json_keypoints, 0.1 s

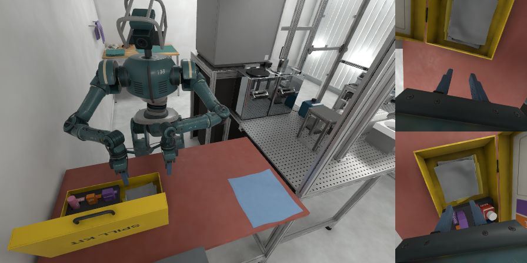R 513 -127 155, 18 6 -98, 97 14 18, 39. L 485 63 158, 19 -5 -98, -97 -14 -18, 39. Base. Camera 1095 79 843, -78 15 -60, 17 99 4
{"right": {"points": [491.6, -134.2, 272.6, 484.0, -131.3, 149.3, 541.3, -123.2, 160.0]}, "left": {"points": [462.4, 69.1, 276.1, 456.1, 59.1, 153.0, 513.8, 67.3, 163.6]}, "base": [0.0, 0.0, 0.000]}

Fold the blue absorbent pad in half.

{"right": {"points": [492.0, -133.9, 272.5, 484.4, -131.0, 149.2, 541.7, -122.9, 159.9]}, "left": {"points": [462.6, 69.0, 276.0, 456.2, 58.9, 153.0, 513.9, 67.2, 163.6]}, "base": [0.0, 5.7, 0.006]}
